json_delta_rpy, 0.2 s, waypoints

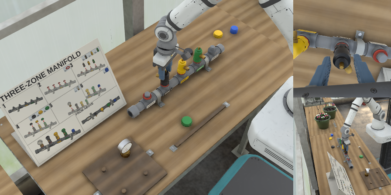R 549 174 135, -1 0 -100, -16 99 0, 41. Base. Camera -48 947 1228, 41 -46 -79, -75 -67 0

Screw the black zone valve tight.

{"arm": {"position": {"x": -0.6, "y": -0.7, "z": 0.7}, "rotation": {"roll": 0.3, "pitch": -0.4, "yaw": 0.0}, "grip": 0.18}, "base": {"forward": -0.2, "left": 0.0, "turn_left": 0.0}}
